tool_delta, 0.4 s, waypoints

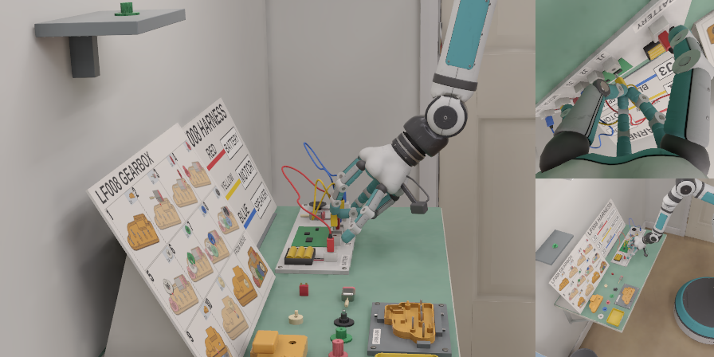R 113 447 1538, -73 67 11, -67 -74 10, 2, tips 0 -7 144, 89 -29 145, 8 6 146, -9 7 145, -98 -32 141. Camera 521, -1 24 97, 100 4 0

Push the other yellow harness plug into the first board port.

R500495506497500500498t500500500i500500500m495498498r505499498l498499499
